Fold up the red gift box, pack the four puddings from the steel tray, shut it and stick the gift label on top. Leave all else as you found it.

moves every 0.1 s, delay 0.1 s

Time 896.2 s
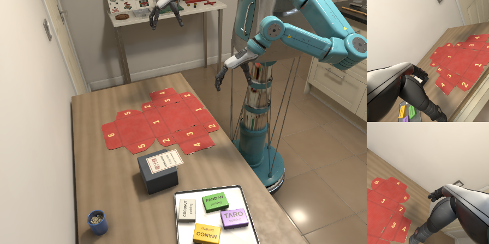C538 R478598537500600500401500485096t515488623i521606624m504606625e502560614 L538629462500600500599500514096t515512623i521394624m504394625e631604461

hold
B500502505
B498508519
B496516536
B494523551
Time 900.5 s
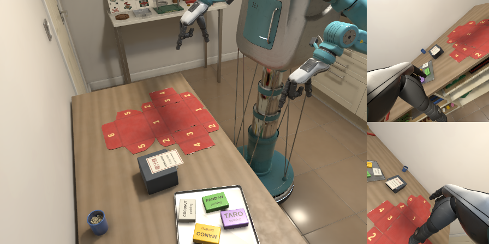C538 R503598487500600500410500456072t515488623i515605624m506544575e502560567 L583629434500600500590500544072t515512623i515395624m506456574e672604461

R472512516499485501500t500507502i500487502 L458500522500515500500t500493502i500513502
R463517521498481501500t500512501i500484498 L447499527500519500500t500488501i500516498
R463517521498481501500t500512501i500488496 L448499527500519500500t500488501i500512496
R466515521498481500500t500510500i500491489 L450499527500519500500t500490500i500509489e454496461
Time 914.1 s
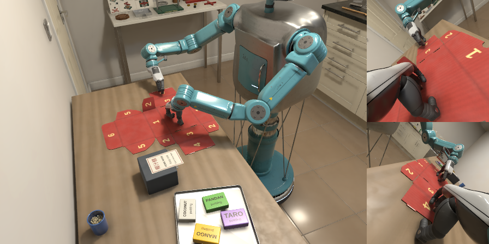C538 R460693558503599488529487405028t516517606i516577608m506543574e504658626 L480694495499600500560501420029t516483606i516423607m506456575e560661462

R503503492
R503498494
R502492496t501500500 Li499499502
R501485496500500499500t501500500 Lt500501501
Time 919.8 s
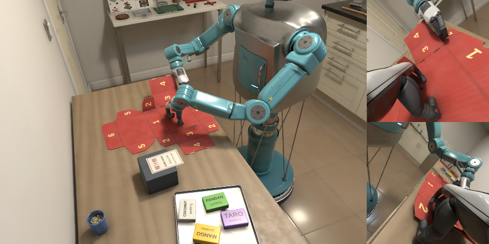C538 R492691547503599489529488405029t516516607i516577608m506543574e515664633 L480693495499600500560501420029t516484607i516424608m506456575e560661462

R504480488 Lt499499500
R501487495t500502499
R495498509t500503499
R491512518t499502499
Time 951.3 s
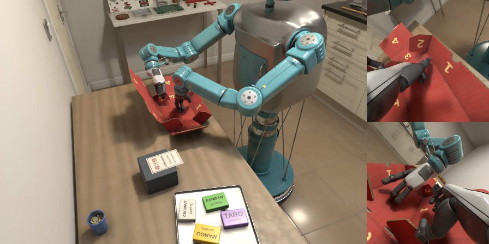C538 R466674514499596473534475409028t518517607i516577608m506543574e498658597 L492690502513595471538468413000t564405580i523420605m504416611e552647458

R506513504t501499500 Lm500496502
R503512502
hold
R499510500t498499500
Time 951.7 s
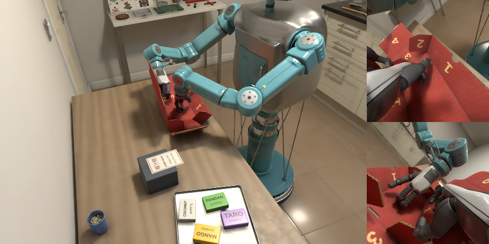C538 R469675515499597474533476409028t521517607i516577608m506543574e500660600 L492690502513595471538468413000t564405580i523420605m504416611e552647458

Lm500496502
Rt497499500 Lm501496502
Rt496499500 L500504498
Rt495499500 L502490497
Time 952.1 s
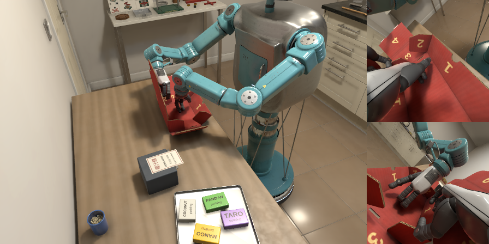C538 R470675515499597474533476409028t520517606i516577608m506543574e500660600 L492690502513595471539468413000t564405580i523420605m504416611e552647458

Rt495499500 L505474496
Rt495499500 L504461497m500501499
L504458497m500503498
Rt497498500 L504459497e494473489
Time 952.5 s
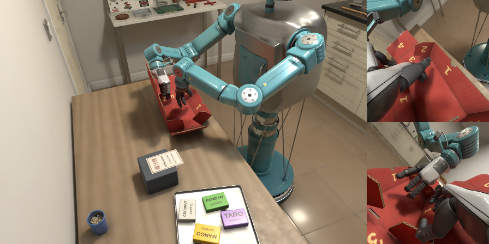C538 R470675515499597474533476409028t516517606i516577608m506543574e500660600 L494678501514594469538466414000t564405580i523420605m505413612e551643456

L506462494499500500500m500502499e498471485
L515475481498503503500e511476472
L525488468497507506500e528489461
L531497459497508508500e538499458
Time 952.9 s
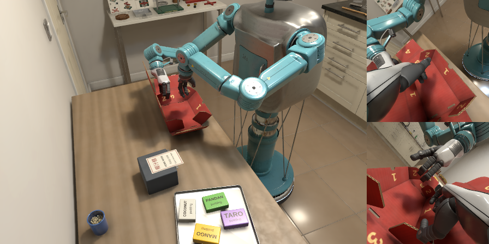C538 R469675516499597474533476409028t514517606i516577608m506543574e500660600 L499665495510594467537466414000t564405580i523420605m505416611e551633449

Rt500498500 L531498459497508508500
L527501462496508507500
L522505467497507506500
Rt501498500 L513513476498504503500
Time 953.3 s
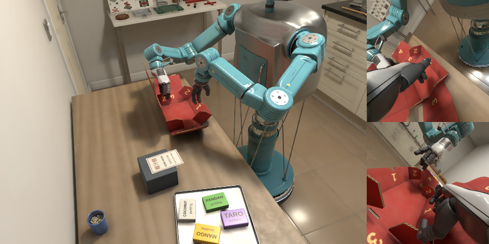C538 R469675515499597474533476409028t515517606i516577608m506543574e500660600 L510664478494592462531466411000t564405580i523420605m505416611e567633433

L504518485499501501500
L496517493
L492513495e499509504
L487507496
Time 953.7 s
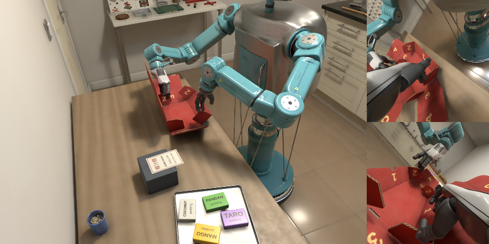C538 R469675516499597474533476409028t516517607i516577608m506543574e500660600 L511670472491592462530466411000t564405580i523420605m505416611e574636428

L484504495
L483504494
Rt500499500 L483505494
L484507494
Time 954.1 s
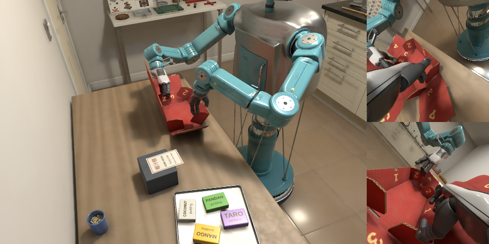C538 R469675516499597474533476409028t516517607i516577608m506543574e500660600 L505672471491592462530466411000t564405580i523420604m505416611e572637431

L484508495
L484510495i500499501
L485511495
L486512495
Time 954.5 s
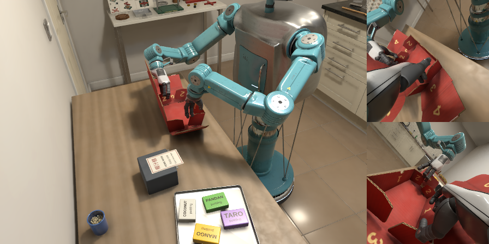C538 R469675516499597474533476409028t517517607i516577608m506543574e500660600 L499674469491592462530466411000t564405580i523420604m505416611e568637433

L488513495
Rt499499500 L491511497i500498501
L495509498
Rt499499500 Li501498501
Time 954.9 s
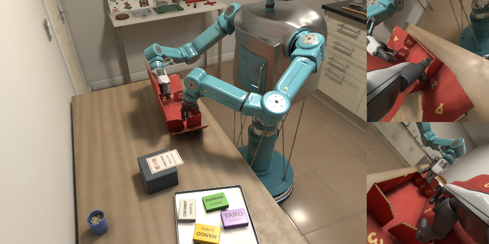C538 R470675516499597474533476409028t516517607i516577608m506543574e500660600 L496677468491592462529467410000t564405580i522420605m506418610e566638435

R499510500 Lm498496502
R504503504 Lm498495503
R510494510
R510484518 Li502497501m498494503
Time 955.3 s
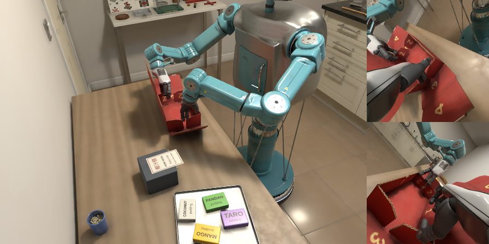C538 R471675517500597474533476409028t514517607i516577608m506543574e500661601 L495677468490592463529467410000t564405580i522420605m505419610e566638435

R507477525
R502474532t501500500 Lm500501499
R497475536500500499500 Li501497502m501502499
R491479539502501498500
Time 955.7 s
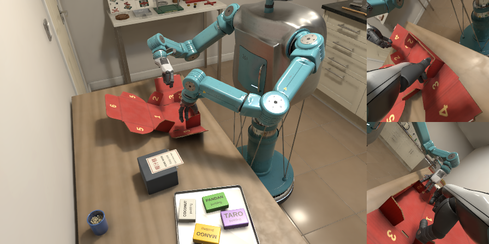C538 R474665528500596473533474409029t516516607i516577608m506543574e500660609 L494678468491592463530467410000t564405580i523420604m504414612e566638435

R487484539505502497500t500501500 Li501496502
R483489539508503497500
R482492537508503497500 Li501496502
R488495524505502497500
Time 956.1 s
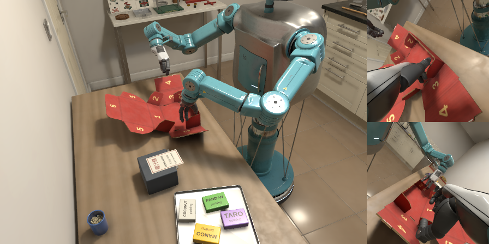C538 R469659545503598480529480406028t516517607i516577608m506543574e499655619 L494678468491592463530467411000t564405580i523420604m505415611e566638435

hold
R499501500501500500500 Li501497502
hold
hold
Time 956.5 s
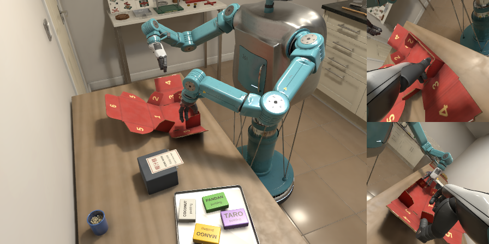C538 R467658549505598483528482406028t516517607i516577608m506543574e498652621 L494678468491592463530467411000t564405580i523419605m505415611e566638435

Li501497502
hold
Rt501498503i500503505m500500504
Rt502491512i500512514m499503520
Rt501481516i502522516m498524542
Rt497475513i503524510m498555545
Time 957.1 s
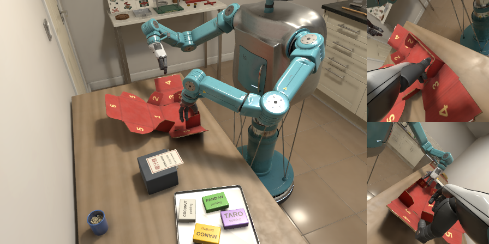C538 R467658549504598483528483406037t517512615i516585618m505543587e498652621 L494678468491592463530467411000t564405580i523419605m505415611e566638435

Rt499481506i505515503m499553530
Rt500489500m500537509
Rt500496499i503501500m500519500 Li501498502
Ri501501500
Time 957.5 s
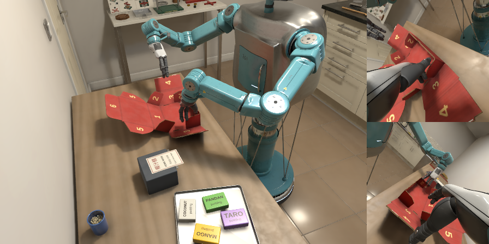C538 R467658549504598483528483406096t516489624i520604625m504599626e498652621 L494678468491592463530467411000t564405580i523419605m505415611e566638435

hold
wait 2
Ri499501500m500496500
Ri498501500m500478497
Ri496501499m501451481 Li501497501
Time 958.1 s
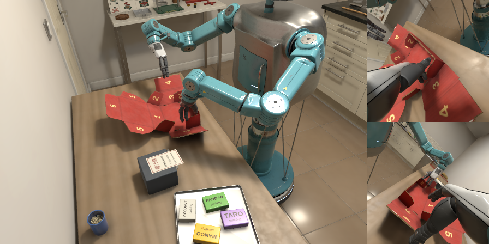C538 R467658549504598483528483406096t515488623i521605624m504606625e498652621 L494678468491592463530467410000t564405580i523420605m505415611e566638435

Ri495500500m502445458
Rm502462454
hold
hold
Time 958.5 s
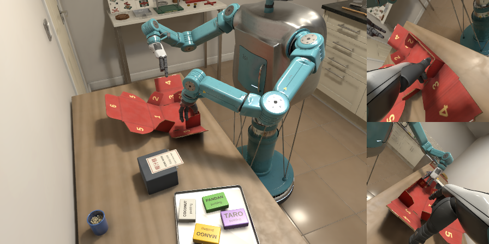C538 R467658549504598483528483406072t515488623i516605624m505547588e498652621 L494678468491592463530467410000t564405580i523420605m505415611e566638435

Rm500499496
Li501498501
hold
hold
R496501492500501500500t500506501i500494501
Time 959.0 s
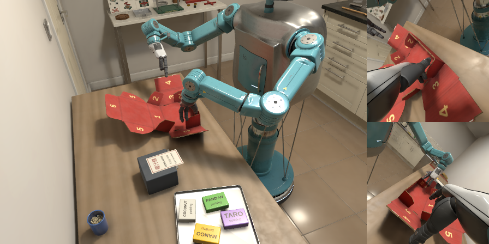C538 R467658549504598483528483406071t515488623i515605624m506543575e498652621 L494678468491592463530467411000t564405580i523420605m505415611e566638435

R492502484499503500500t500512501i500488501
R490502479498503501500t500514500i500484497
R490502479498503501500t500513496i500486492
R490503480499503501500t500512490i500487485
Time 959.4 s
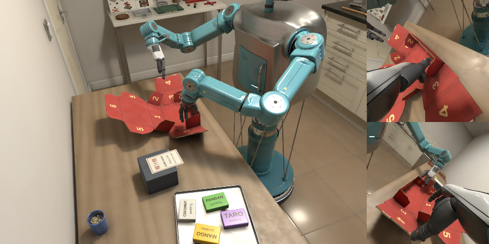C538 R464659544504598482525481405054t515499624i515593624m506543575e497652617 L494678468491592463530467411000t564405580i523420605m505415611e566638435

R490502480498504501500t500512484i500489486
R490503480498504501500t500508488i500496493
R490503481498503502500t500504492i501498497 Li501498502
R491502480499503502500t499501500
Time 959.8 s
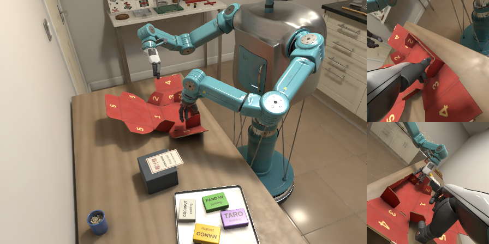C538 R460660536502598479521480404031t516514610i516578609m506543575e495652611 L494678468491592463530467411000t564405580i523420605m505415611e566638435

R490502480499504501500t500506500i501494498m500500497
R490502480498504501500t500501500i499500500m500500499
R490503480498503501500t501507497i500495498m500500498
R490503481498503501500t501499498i500502500m500500502
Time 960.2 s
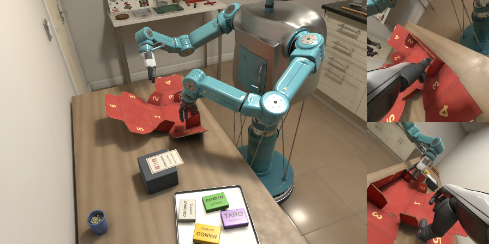C538 R455661528499597477516478404026t516518609i516575608m506543573e494651605 L494678468491592463530467411000t564405580i523420605m505415611e566638435

R490502480498503501500
R490503481498503501500 Li502497502
R491504481499503501500
R492507482499503501500
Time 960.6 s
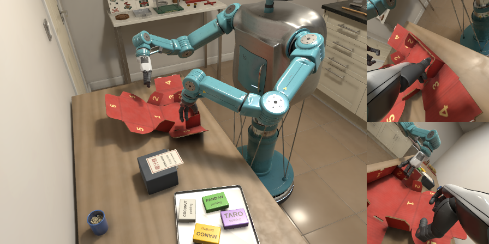C538 R451662521497597475513476404026t517518607i516576607m506543574e493650599 L494678468491592463530467411000t564405580i523420605m505415611e566638435

R493511484499503501500
R495514488499502501500
R497516493499502501500 Li501498501
R500517496
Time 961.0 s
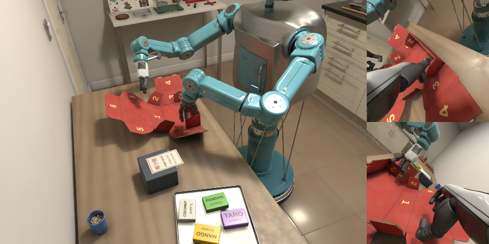C538 R447666514495596474509475404027t517517607i516576608m506543575e493650594 L494678468491592463530467411000t564405580i523420605m505415611e566638435

R501518497
R501518498
R502518499
R506514502
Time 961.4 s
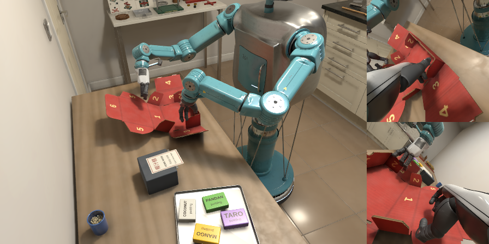C538 R447673512494596474509474404027t517517607i516576608m506543575e495653594 L494678468491592463530467411000t564405580i523420605m505415611e566638435

R512508504500498500500
R516501505500495500500
R519496505500492500500t499500500
R521494506500491500500
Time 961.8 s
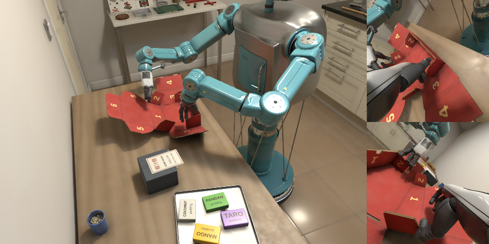C538 R452677513495596473512474404028t516517607i516576608m506543575e497657596 L494678468491592463530467411000t564405580i523420605m505415611e566638435

R521495507500492500500t499499500 L502504499
R519497506500495499500 L503500499i500498501
R518499505 L504495500
R516501504t501500500 L507493501499498500500
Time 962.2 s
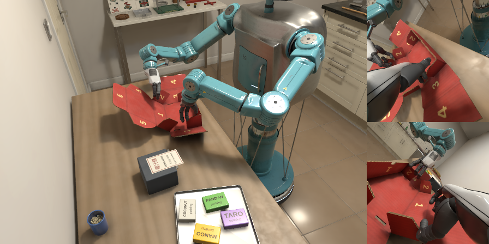C538 R461675515497596473522474406028t515517607i516576608m506543575e498659599 L495678468491592463530467411000t564405580i524419605m505415611e566638435

R515502504500500500500 L510493503499495500500
R513503503t502500499 L510494503499493500500
R512504503 L509496503500493500500i500500501
R511505503 L506498502500494499500i500501500
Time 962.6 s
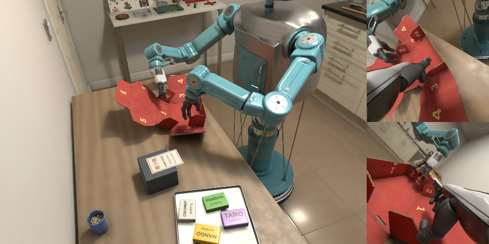C538 R466675517497596473522474406028t515517607i516576608m506543575e501661603 L498675468493592461534466412000t564405580i523418606m505415611e568638434

R511506502
R509506502 L500500500500499500500
R507505502
hold
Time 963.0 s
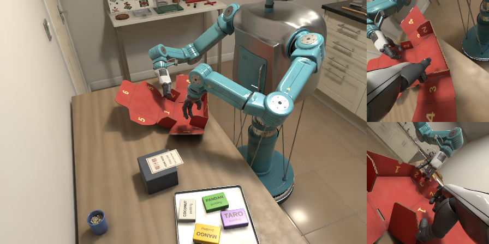C538 R471677518498596473522474406028t516517606i516576608m506543575e503664605 L500674469496592461540466415000t564405580i523419605m505415611e569638433

R501501500 Li500500499
hold
hold
hold
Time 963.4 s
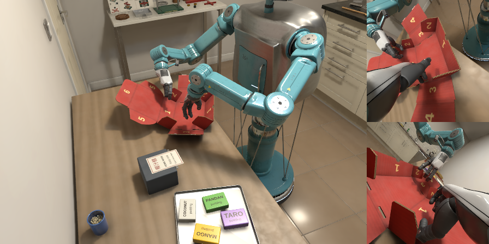C538 R472678518498596473522474406028t516517606i516576608m506543575e504664606 L500674469496592461540466415000t564405580i523419605m505415611e569638433

hold
R494490503
R487479507 L500500503500499499500
R486471515 L499499519501497498500
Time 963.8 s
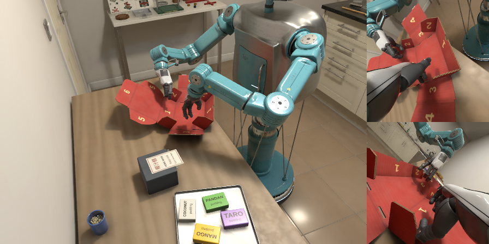C538 R472678518498596473522474406028t516517606i516576608m506543575e503664606 L500674469496592461540466415000t564405580i523419605m505415611e569638433

R489468523500501500500 L498499535502496496500
R491466528 L497498545503495496500
R493469528501501500500 L496500545503495496500
R496480518 L494506542502495496500
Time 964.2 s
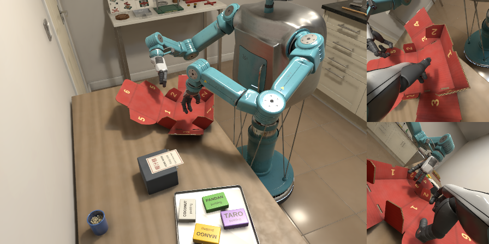C538 R467663527497596473521474406028t516517606i516576608m506543575e499658610 L500674481502593463543466416000t564405580i523419605m505415611e563639438

L491512539502496496500
L489518536502497497500
L488522533502498498500
L487522528501498499500
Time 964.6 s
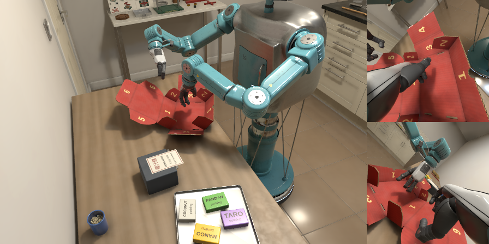C538 R466658532497596474521475405028t516517606i516576608m506543575e498655613 L498678498509593466546465418000t564405580i523419605m505415611e555641449

L486520523
L486516516501499500500
R498500499 L486513509
R493501495 L485508504
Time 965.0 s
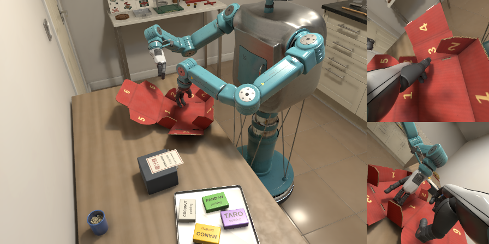C538 R466658532497596474521475405028t516517606i516576608m506543575e498655613 L493686507512594467547465419000t564405580i523419605m505415611e550644459

R487501491 L485503501
R483502488500501500500 L485500500
R482502488 L484499500
R482502488 L482500500
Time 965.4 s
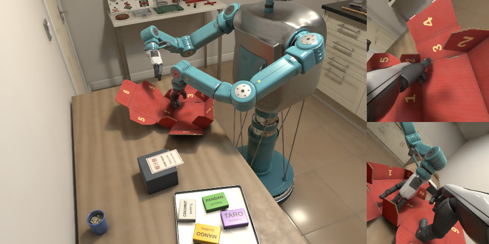C538 R461659529497596474520475405028t516517606i516576608m506543575e496654609 L487688509512594467547466419000t564405580i523419605m505415611e547643463

R482502488 L481500500e489486511
R483502488 L480500499e488482511
R483502488499501500500 L480500497e489481512
R483502489 L481500496e490482514
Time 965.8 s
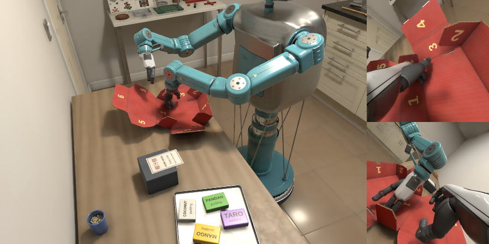C538 R455660525497596474520475405028t516517606i516576608m506543575e493651602 L480688510512594467547466419000t564405580i523419605m505416611e543637469

R482502488 L481500496e490483516
R482502488 L483500496e491487518
R484502489 L486500495e493490516
R490501494 L492500497
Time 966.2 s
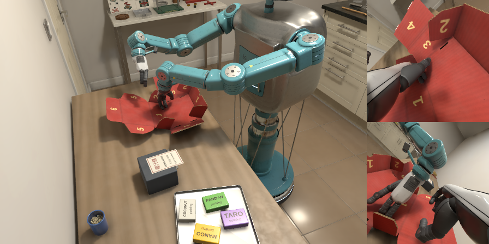C538 R446661519498596473519474405028t516517606i516576608m506543575e491646596 L471688508512594467547466419000t564405580i523419605m505416611e539631476

hold
hold
R500500500
hold
L504494500
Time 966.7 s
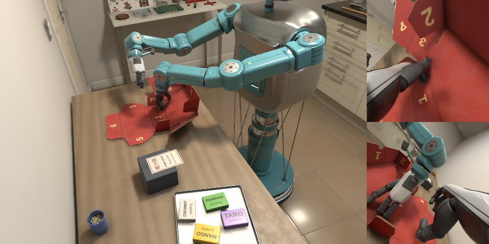C538 R444661518497596473519474405028t516517606i516576608m506543575e490644593 L469688508512594468547466419000t564404580i523419605m505416611e538629478

L513484500e505491474
L521480499500503499500e507487467
L525484499501508497500e508490472
L524492500502511496500
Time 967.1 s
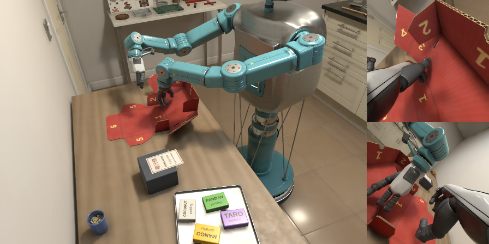C538 R444661518497596473519474405028t516517606i516576608m506543575e490644593 L473683507511594467546466418000t564404580i523419605m505416611e540626470

L522500502502511496500
L520508503502508496500
L517514504
R502503500501502500500 L517516505
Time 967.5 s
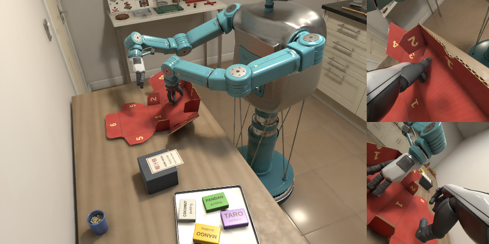C538 R444661518497596473519474405028t516517606i516576608m506543575e490644593 L483682508511594468532466412000t564404580i523419605m505416611e542627463

R504508499500504500500 L520513506500501500500
R507513499500504500500 L519509506
R507514499500505500500 L516509505
R508514499500505500500 L511511504
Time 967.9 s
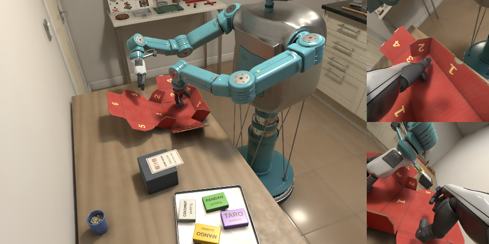C538 R445663518496596473516474405028t516517606i516576608m506543575e491648595 L490687509511594468530466411000t564404580i523419605m505416611e545631458

R508514499500505500500 L506512502
R506511499500504500500 L503511500
L502510499499500498500
Lm501497502
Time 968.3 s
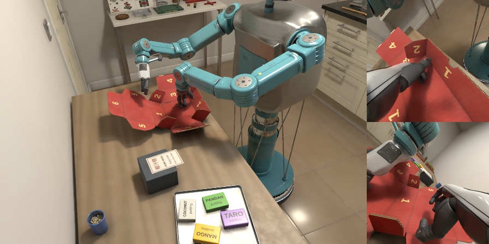C538 R448669517494596474509474404028t516517606i516576608m506543575e494653598 L493690511509595469531468411000t564404580i523419605m504418609e547633457

hold
Lm501496503
Lm502495503
Lm502495504
Lm502494504
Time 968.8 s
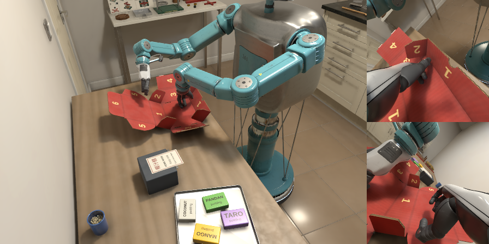C538 R448670517494596474508474404028t516517606i516576608m506543575e495653598 L493690511509595471532469410000t564404580i523419605m505418610e547634456

R498500500
Lm501494503
Lm501494503
Lm501493503
hold
R500502500
R501507500 Lm501492503
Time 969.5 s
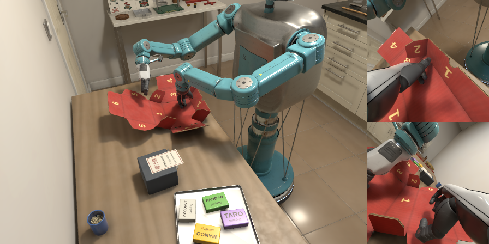C538 R448669517494596474508474404028t516517606i516576608m506543575e494653598 L493690511509595471532469410000t564404580i523419605m505418611e547634456

R503513500
R504516500
R505515500
R507512502 Lm502491503
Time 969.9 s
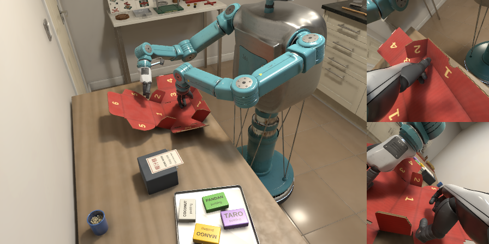C538 R450674517494596474508474404028t516517606i516576608m506543575e496655598 L493690511509595471532469410000t564404580i523419605m505418611e547634456

R510507504500498500500
R513501505500496500500
R516497505500493500500t500499500
R519497505500491500500 Lm501491503
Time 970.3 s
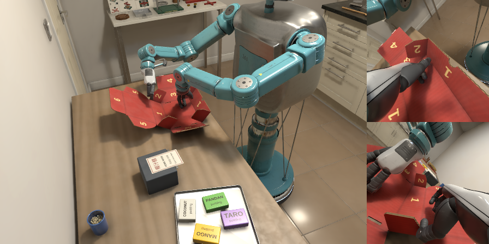C538 R453676518494596474511474404027t515518606i516576608m506543575e498658601 L493690511509595471532469410000t564404580i523419605m505417611e547633456

R521497506500491499500
R521499507500494499500 Lm501490503
R520501507t502499500
R518503505
